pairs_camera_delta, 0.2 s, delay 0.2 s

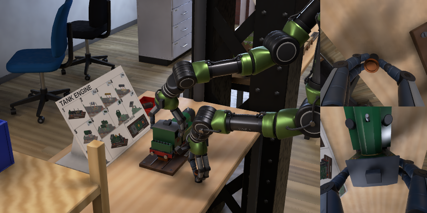R 26 82 1651, 2 91 42, 88 18 -44, 101, tips 0 -60 145, 12 58 147, -12 59 147. L 134 240 1568, 7 95 31, -40 -25 88, 17, tips 0 17 144, 12 -17 146, -12 -17 146. Base. Camera 1756, -2 -91 -42

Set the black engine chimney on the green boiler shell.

R: position x=+28 y=-78 z=-6 rotation rx=-0.4 ry=+3.6 rz=+0.6 grip=+3 thumb thumb_x=+0 thumb_y=-1 thumb_z=+0 index index_x=+0 index_y=+1 index_z=+0 middle middle_x=+0 middle_y=+2 middle_z=+0 | L: position x=-1 y=-57 z=-18 grip=-15 thumb thumb_x=+0 thumb_y=-15 thumb_z=-6 index index_x=+0 index_y=+12 index_z=-4 middle middle_x=+0 middle_y=+12 middle_z=-4
